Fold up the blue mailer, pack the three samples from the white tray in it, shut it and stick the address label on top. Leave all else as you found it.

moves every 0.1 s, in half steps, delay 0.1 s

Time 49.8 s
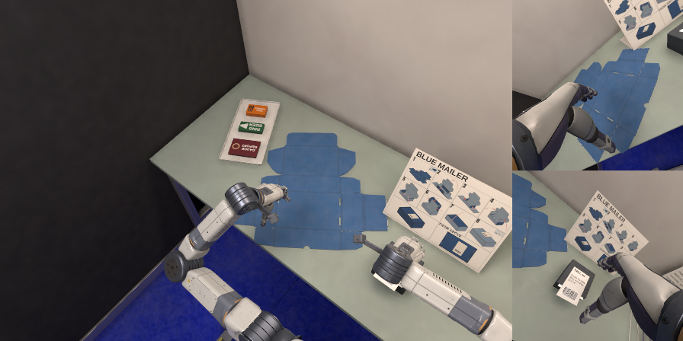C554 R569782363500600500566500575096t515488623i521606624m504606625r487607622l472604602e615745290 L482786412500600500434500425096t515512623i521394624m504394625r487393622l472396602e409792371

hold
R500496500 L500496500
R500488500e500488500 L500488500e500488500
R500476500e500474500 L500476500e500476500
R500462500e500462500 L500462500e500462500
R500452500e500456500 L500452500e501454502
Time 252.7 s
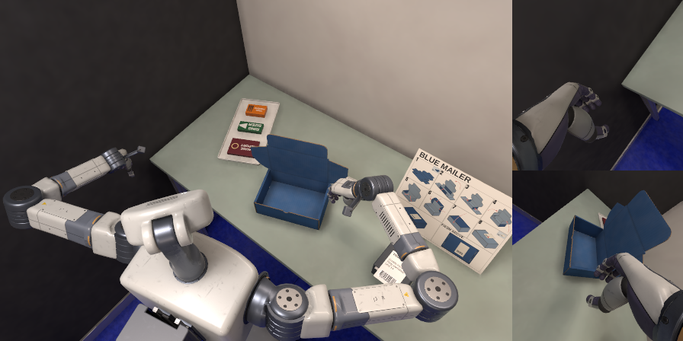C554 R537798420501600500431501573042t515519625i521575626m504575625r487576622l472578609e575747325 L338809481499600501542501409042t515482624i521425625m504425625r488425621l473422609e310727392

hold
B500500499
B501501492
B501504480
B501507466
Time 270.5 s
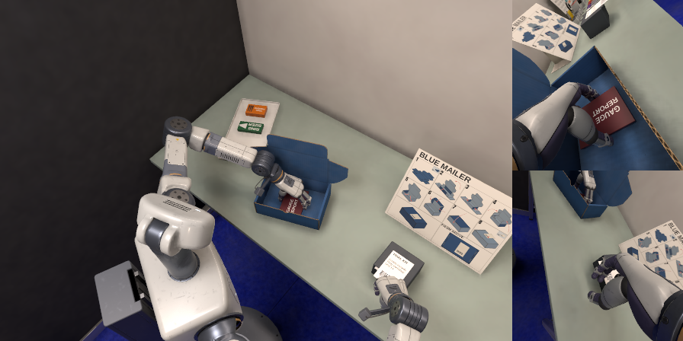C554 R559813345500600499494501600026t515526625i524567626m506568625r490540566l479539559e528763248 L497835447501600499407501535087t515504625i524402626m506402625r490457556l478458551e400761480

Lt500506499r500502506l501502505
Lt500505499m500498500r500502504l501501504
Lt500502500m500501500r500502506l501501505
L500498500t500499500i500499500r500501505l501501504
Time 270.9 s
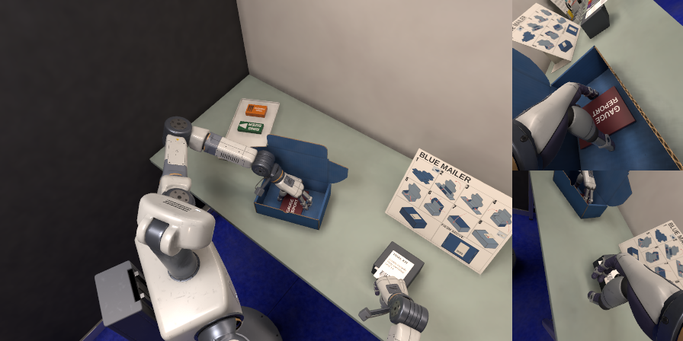C554 R559813345500600499494501600026t515526625i524567626m506568625r490540566l479539559e528763248 L497835447501600499407501535096t515510624i524398626m506396625r490459561l478460556e400761480

L500494500r500501505l500501504
L500474500r500500502l500500502
L500450500r500500501l500500501
L499428498
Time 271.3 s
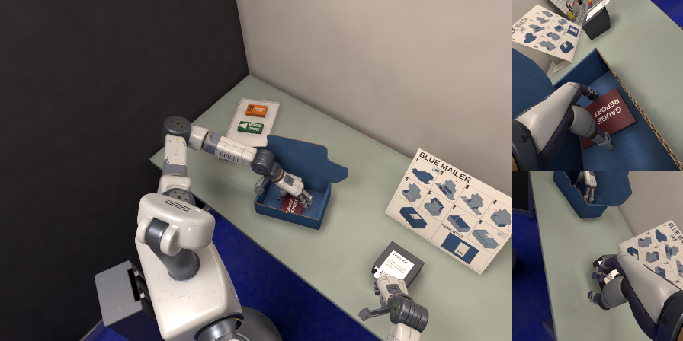C554 R559813345500600499494501600026t515526625i524567626m506568625r490540566l479539559e528763248 L497830447501600499407501535096t515509624i524399626m506397625r490460566l478461559e399760480

L498418497
L499414496
L499422498
L499450498
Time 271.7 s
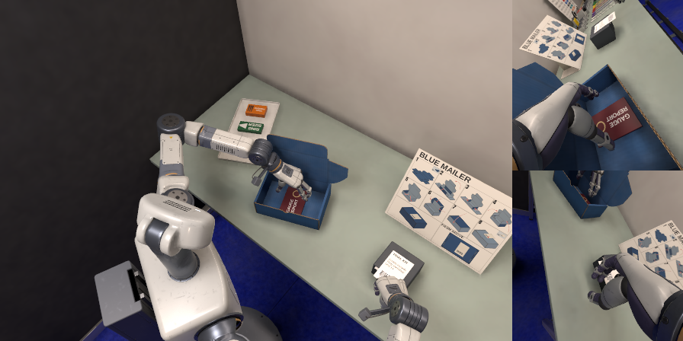C554 R559813345500600500494501600026t515526625i524567626m506568625r490540566l479539559e528763248 L496816446501600499406501535096t515508624i524399626m506397625r490460566l478461559e396757480

hold
hold
hold
L463480517t500491501i500504500m500507500
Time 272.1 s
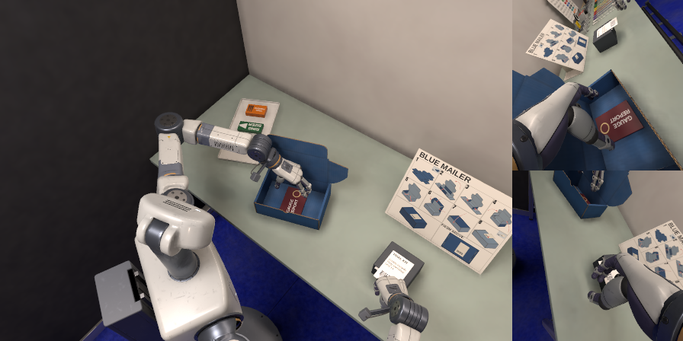C554 R559813345500600499494501600026t515526625i524567626m506568625r490540566l479539559e528763248 L496811446501600499407501535096t515509624i524399626m506397625r490460566l478461559e395755480

L424460533t500486501i500509500m500512500
L395446544m500512500
L393448541t500498499i500504498m500505500
L396448541i500498499
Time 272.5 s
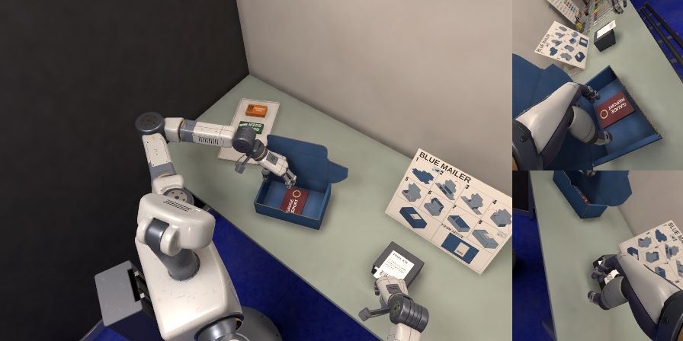C554 R559812345500600500494500600026t515526625i524567626m506568625r490540566l479539559e528763248 L479803454502600500406502535072t515496625i523408626m506410625r490460566l478461559e376747473

L401450543t500494500i500499500m500504500r500500499e396470439
L399450547500498500500t500498500i500504500m500502500r500500501
L397452548498496501500t500494500i500503500m500502500r500500499
L398456556498492501500t500501500i500502500r500500501
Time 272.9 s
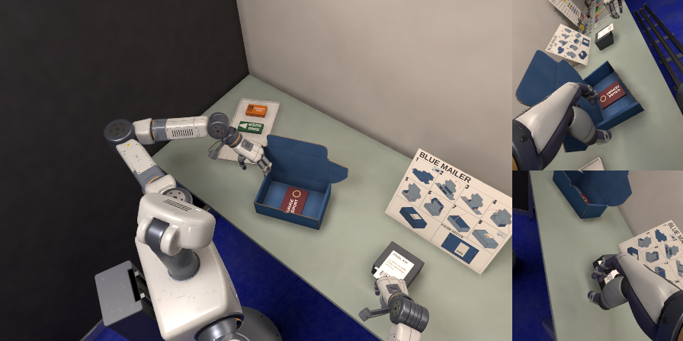C554 R559813345500600500494500600026t515526625i524567626m506568625r490540566l479539559e528763248 L462794461502600500406502535068t515494624i523410626m506412625r490460566l478461559e360742464

L407462565498486501500i500501500
L420476578501476502500
L433490589501466502500m500499500
L452504588499460503500t500501500i500501500
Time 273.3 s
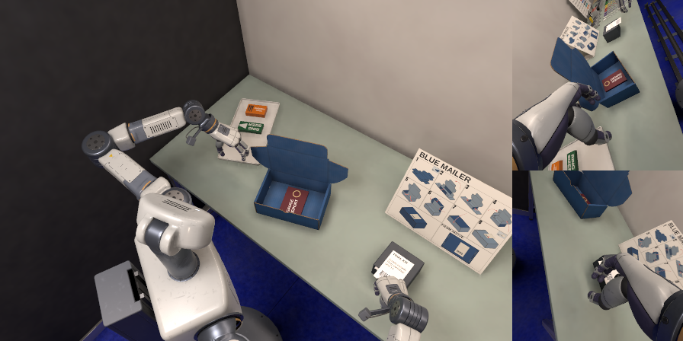C554 R559813345500600500494500600026t515526625i524567626m506568625r490540566l479539559e528763248 L444787475502600500403502523068t515494624i523411626m506412625r490460566l478461560e347740451

L470514586498458501500
L487524580500458500500
L499530575503458501500
L507532569501458502500e514496517
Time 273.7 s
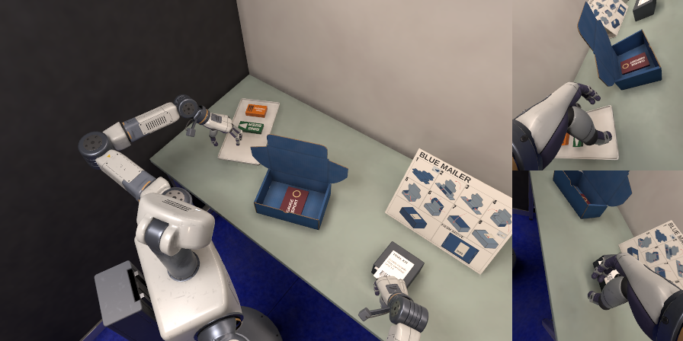C554 R559813345500600499494501600026t515526625i524567626m506568625r490540566l479539559e528763248 L438791493502600500400502490068t515495624i523412626m506411625r490460566l478461560e346737449

L510534567500458500500e520496523
L513536568502458499500
L516538566503458501500
L521538565503458501500
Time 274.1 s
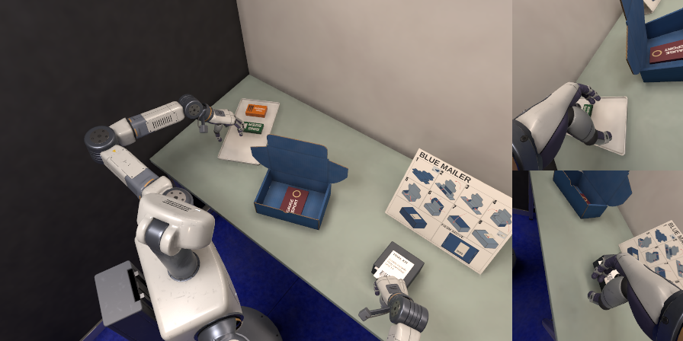C554 R559813345500600499494501600026t515526625i524567626m506568625r490540566l479539559e528763248 L440797505502600500406501466068t515495624i523412626m506411625r490460566l478461560e349736452

L523538564502458499500
L524540563502458499500
L524540563500458500500
L524540563500458500500
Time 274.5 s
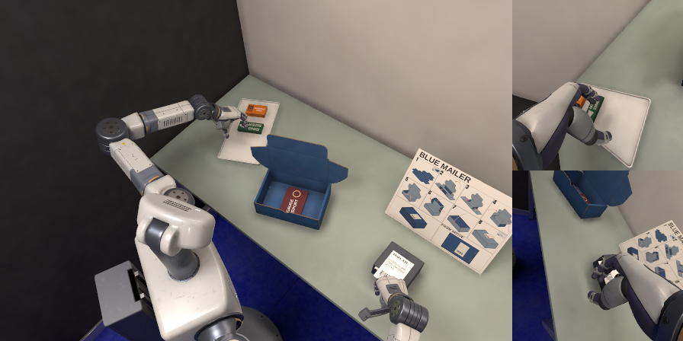C554 R559813345500600499494501600026t515526625i524567626m506568625r490540566l479539559e528763248 L445806520501600500422501437068t515495624i523412626m506411625r490460566l478461560e359736462

L524540563502458499500
L524542563503458501500
L523540564503458501500
L523540564501458502500
